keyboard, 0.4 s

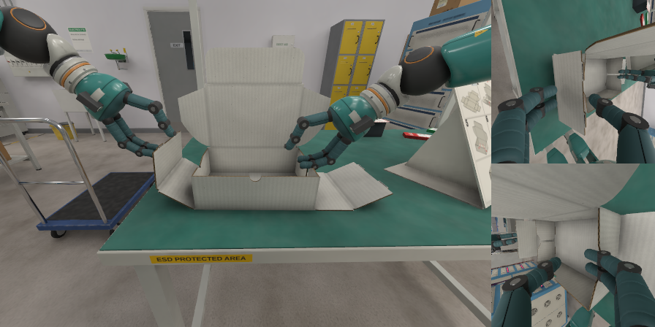R 115 146 359, -74 66 12, 67 74 9, 35, tips 0 -27 146, 12 25 147, -12 26 147. L -183 119 363, 65 75 12, 76 -64 -12, 47, tips 0 32 146, 12 -32 146, -12 -32 147. Base. Head 0 26. Camera 240, 0 43 90, 100 0 0

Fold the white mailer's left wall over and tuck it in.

R> z18 index 0 1 -1 L> a27 f7 w1 e1 l6 x1
